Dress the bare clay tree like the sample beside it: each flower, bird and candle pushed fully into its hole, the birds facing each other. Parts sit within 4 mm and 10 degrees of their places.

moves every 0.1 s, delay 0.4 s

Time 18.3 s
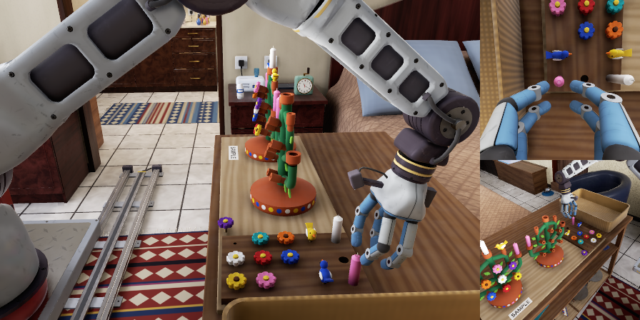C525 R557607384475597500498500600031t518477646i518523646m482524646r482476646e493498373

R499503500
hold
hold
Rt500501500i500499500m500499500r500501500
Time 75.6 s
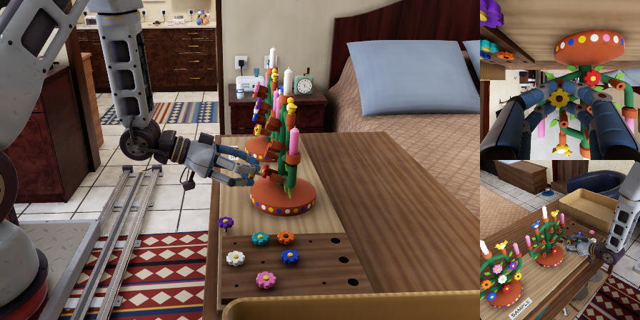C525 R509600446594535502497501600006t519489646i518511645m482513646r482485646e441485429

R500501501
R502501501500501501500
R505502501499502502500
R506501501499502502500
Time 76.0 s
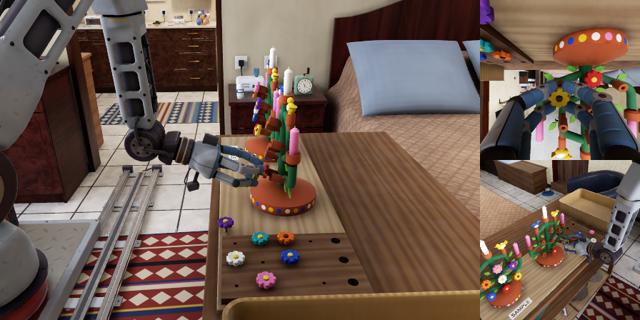C525 R510600446594535502497501600006t519489646i518511645m482513646r482485646e442485428

R506502501
R505502500500501501500
R505502500
R505502500
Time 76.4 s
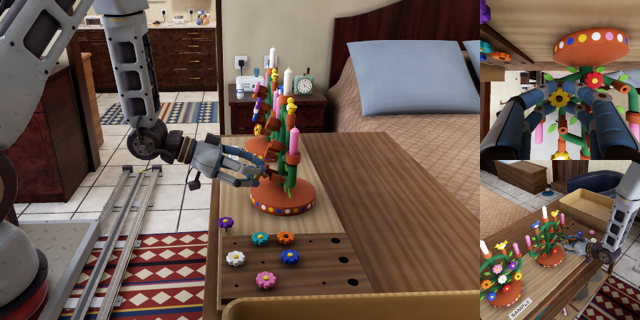C525 R511601446593537500499502600006t519489646i518511645m482513646r482485646e443485428

R505502500
R505502500
R504502500
R505502500
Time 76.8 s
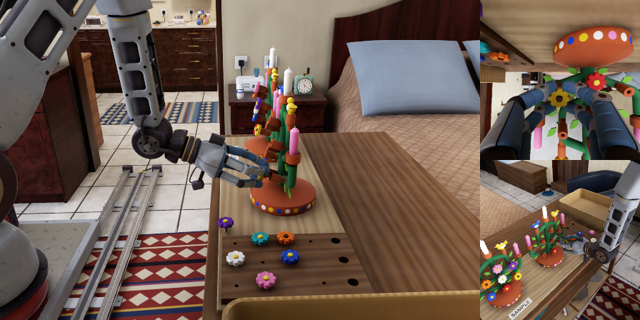C525 R513601446593538499500502600006t519489646i518511645m482513646r482486646e444486428

R505502500
R505503500
R505502500
R504502500
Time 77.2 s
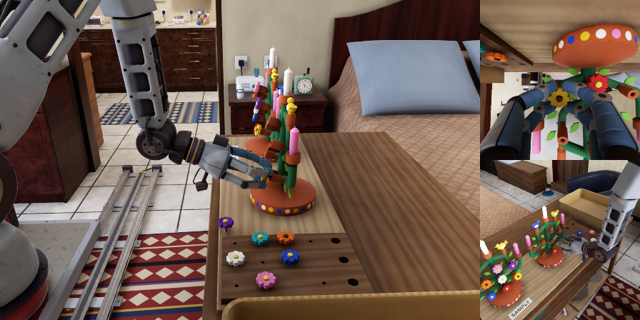C525 R515602446593538499500502600006t519489646i518511645m482513646r482486646e445487428

R503502500
R500500500
hold
hold
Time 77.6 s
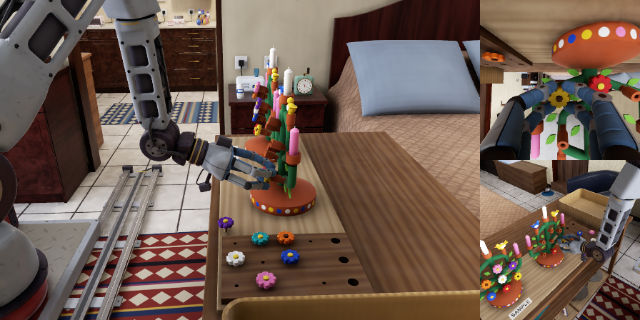C525 R517603446593538499500502600006t519489646i518511645m482512646r482486646e447487428

hold
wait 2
R500501500t499506497i500491496m500490496r500510496
Rt500501500i500499500m500499500r500501500
Rt500499500i500501500m500501500r500499500
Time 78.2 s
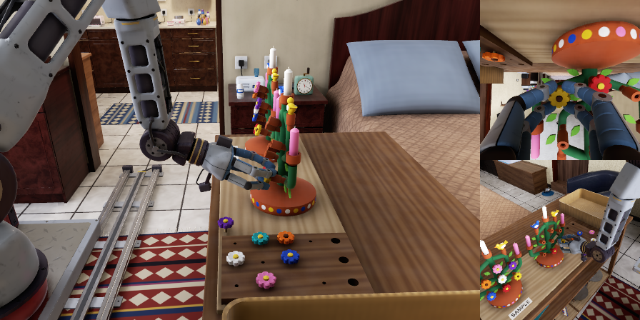C525 R517603446593538499500502600006t519489646i518511645m482513646r482485646e447487428

hold
Rt500499500i500501500
Rm500501500r500499500
Rt500495500i500504500m500504500r500496500
Rt499490500i500510500m500508500r500491500
Rt499488500i500511501m500509500r500491500
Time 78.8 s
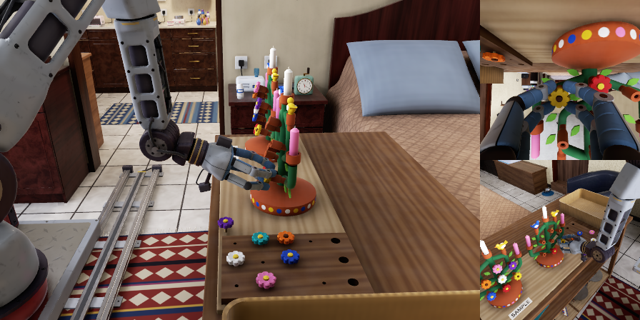C525 R517603446593538499500502600009t520487646i518513645m482515646r482483646e447487428

Rt499494500i500507501m500505500r500494500
Rt499499500r500499500
Rr500503500
hold
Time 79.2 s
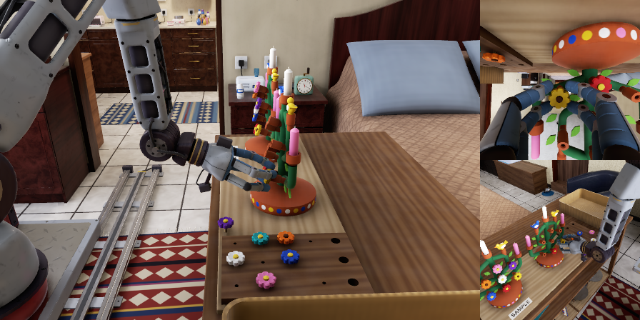C525 R517603446593538499500502600026t519478646i518520646m482521646r482477646e447487428

hold
R495498500
R486494499
R480490493501499503500
R484488482504497509500
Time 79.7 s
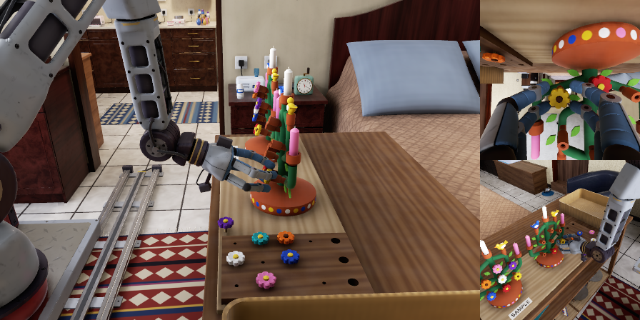C525 R517603446593538499500502600030t518477646i518523646m482523646r482477646e447487428

R493490474507497515500t500499500r500499500
R500494472508497518500
R503498474508498519500
R505500475508499520500
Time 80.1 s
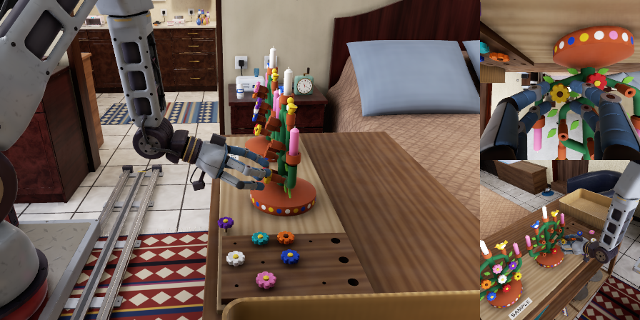C525 R511600445592540501499501600030t518477646i518523646m482523646r482477646e442481423

R507502475508499520500
R510503474507500520500
R511505473506500520500
R512506473504499521500
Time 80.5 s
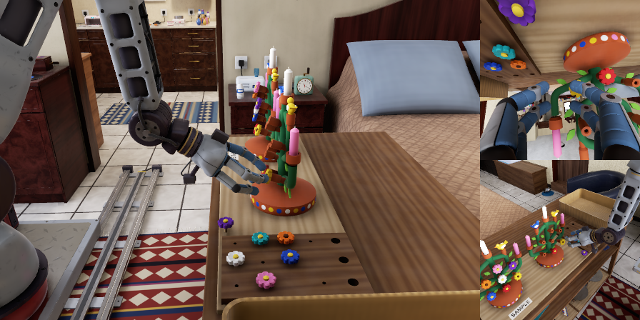C525 R511599434579560510496489599031t518476646i518523646m482523646r482477646e443469404

R512508473502499521500
R513509473500498521500
R513509474498497521500
R513509474495497520500
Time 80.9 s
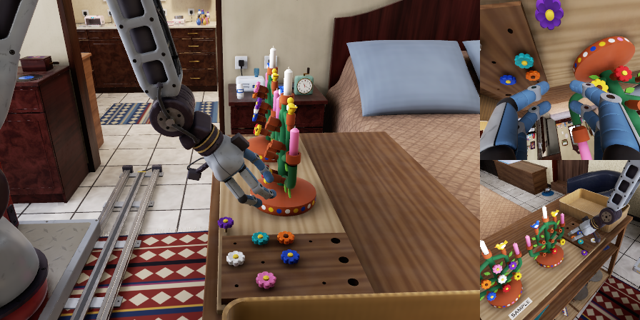C525 R514600424560578517500479598031t518476646i518523646m482523646r482477646e446465389

R512510476494496519500
R512511476491495518500
R512510478490495517500
R511510479489495515500
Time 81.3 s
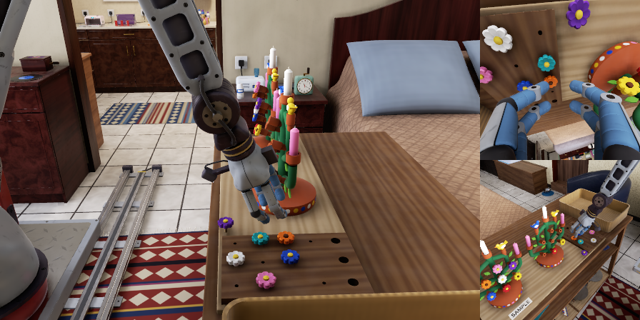C525 R519604413534592518503480598031t518476646i518523646m482523646r482477646e453466381

R510512482491497512500
R507514488494498508500
R504513493497500504500
R502510497
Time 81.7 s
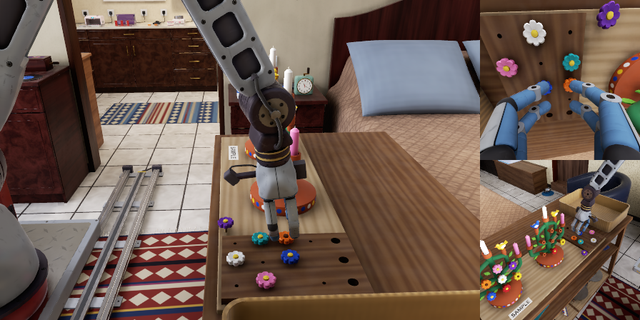C525 R523608403510599508500492600031t518476646i518523646m482523646r482477646e464471380

R501506499
hold
R499501500
hold
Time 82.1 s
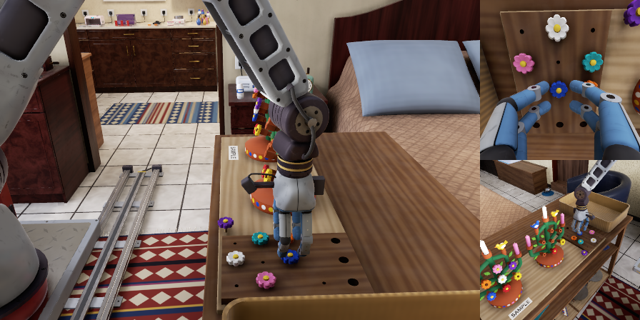C525 R525613398500600500498500600031t518476646i518523646m482523646r482477646e470476381

hold
R500506500
R499512500
R499514500500500501500
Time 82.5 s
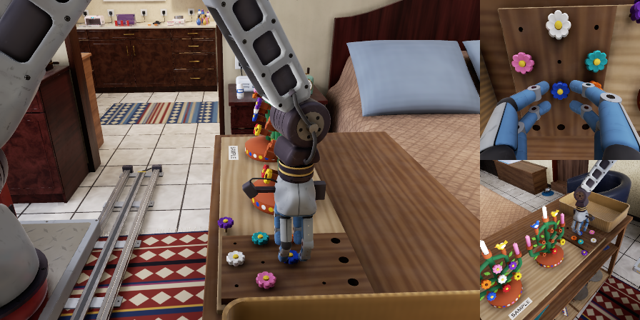C525 R525614398500600500498500600031t518476646i518523646m482523646r482477646e470476381

R499509501
R500505500
hold
hold
